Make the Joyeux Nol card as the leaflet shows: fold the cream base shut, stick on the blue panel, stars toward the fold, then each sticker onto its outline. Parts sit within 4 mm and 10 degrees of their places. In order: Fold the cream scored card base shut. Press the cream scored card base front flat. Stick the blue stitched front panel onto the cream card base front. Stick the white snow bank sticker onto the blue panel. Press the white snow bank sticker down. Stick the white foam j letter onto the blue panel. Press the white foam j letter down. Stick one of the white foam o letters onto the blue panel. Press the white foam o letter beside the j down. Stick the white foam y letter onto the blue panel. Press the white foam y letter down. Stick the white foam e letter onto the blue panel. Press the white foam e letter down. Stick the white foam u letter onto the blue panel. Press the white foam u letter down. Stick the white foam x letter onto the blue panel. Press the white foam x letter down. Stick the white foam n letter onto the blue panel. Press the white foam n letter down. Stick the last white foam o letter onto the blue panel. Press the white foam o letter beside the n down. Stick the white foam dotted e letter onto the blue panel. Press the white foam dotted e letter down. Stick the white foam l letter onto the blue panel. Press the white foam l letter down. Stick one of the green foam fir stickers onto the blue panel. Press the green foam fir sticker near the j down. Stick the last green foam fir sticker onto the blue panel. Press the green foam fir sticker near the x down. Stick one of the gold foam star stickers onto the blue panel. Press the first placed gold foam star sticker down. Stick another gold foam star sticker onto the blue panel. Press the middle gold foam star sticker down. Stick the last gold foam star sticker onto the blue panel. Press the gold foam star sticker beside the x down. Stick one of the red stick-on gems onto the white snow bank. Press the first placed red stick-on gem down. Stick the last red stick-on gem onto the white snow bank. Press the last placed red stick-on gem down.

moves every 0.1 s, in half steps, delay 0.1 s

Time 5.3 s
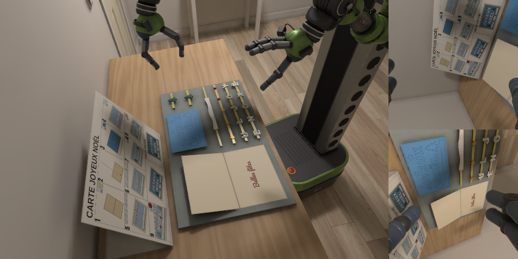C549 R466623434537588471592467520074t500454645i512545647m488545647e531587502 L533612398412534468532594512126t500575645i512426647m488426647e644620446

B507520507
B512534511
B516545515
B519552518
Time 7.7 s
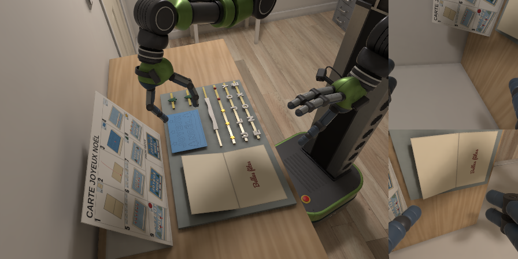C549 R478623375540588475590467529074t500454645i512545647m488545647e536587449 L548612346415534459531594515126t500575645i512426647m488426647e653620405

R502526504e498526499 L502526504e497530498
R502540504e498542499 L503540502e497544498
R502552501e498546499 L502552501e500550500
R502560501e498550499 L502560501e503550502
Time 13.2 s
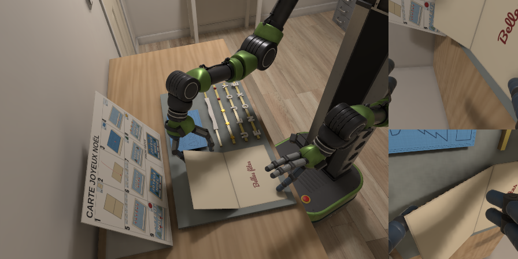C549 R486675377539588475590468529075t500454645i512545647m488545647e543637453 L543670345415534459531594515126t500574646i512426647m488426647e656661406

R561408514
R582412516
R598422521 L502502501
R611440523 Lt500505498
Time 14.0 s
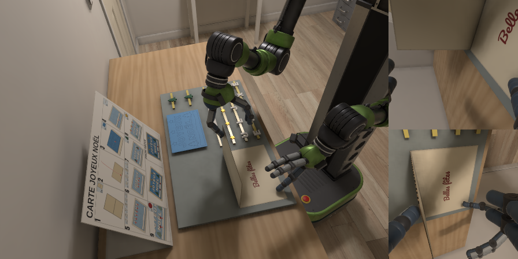C549 R518652384539589474591469528075t500453645i512545647m488545647e557646457 L543670345415534459531594515126t500574646i512426647m488426647e656661406

R613542524 L503502500t500506497
R598556521 L514494498
R585566519 L527484493t500506496
R568570514 L551472480
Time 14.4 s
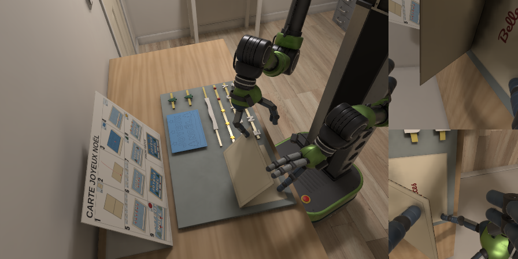C549 R537660387539588474590468529075t500453645i512545647m488545647e569654464 L544669345415535460531594515126t500577645i512426647m488426647e656661407

R555570512 L569464466t500501499
R539566511 L582462448t500497501
R529562508 L585462433t500496502
R518554506 L579464421t500496502
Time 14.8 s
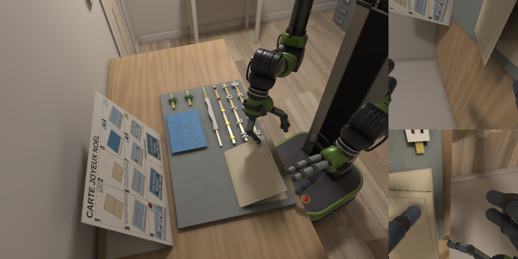C549 R547672389539588475590468529075t500453645i512545647m488545647e577658473 L556664338415534460531594515126t500578644i512426647m488426647e657660411

R509546501 L572468416
R490534490 L561476421
R467520477 L552482431
R441508455 L535490451
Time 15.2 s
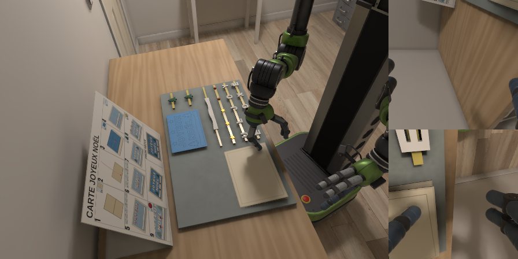C549 R547680388540588475590468529075t500454645i512545647m488545647e580659477 L568659323415534460531594515126t500575645i512426647m488426647e650661410

R425502437 L522494469
R417498426
R423498425 L505496496
R436498435
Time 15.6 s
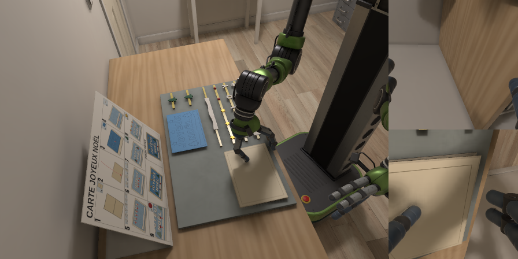C549 R534681377540588475590467529075t500454645i512545647m488545647e572655467 L571658318415534460531594515126t500575645i512426647m488426647e647662406

R452500446
R471508465
R485514480
R496520492
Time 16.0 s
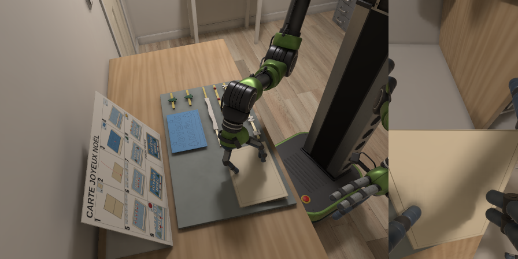C549 R526682368540588475590467529074t500454645i512545647m488545647e565649457 L572658318415534460531594515126t500575645i512426647m488426647e647662406

R501522498
R503522500t500496501
Rt500494501
R506518502t500493501
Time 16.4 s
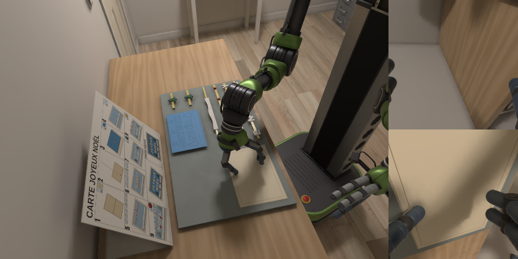C549 R525683367538589474591470529069t500459645i512545647m488545647e565649457 L572657318415534459531594515126t500575645i512426647m488426647e647662407

Rt500491501
Rt500489501
Rt500488501
Rt500487501
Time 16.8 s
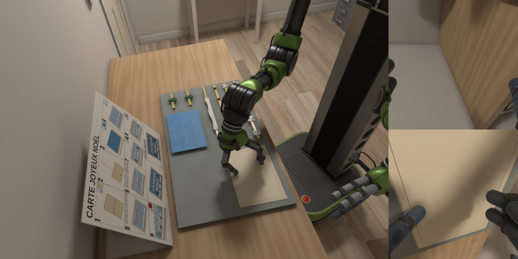C549 R525683367537589473591471529069t500459645i512545647m488545647e565649457 L572658318415534459531594515126t500575645i512426647m488426647e647662406

Rt500486501 L500500500
Rt500486500
Rt500485500
Rt500485500
Rt500484500
Rt500483500
hold
Rt500482499
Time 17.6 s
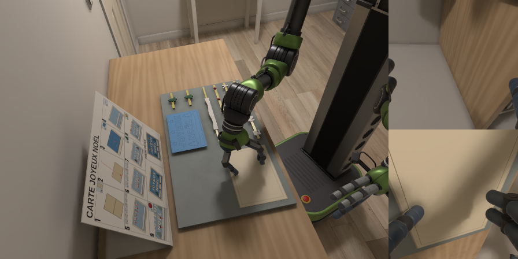C549 R525683367537589473591471529072t500457646i512545647m488545647e565649457 L572657318415534459531594515126t500575645i512426647m488426647e647662406

Rt500482499
Rt500481499
L496502499
Rt500481499 L492502497
Rt500481499
Rt500480498
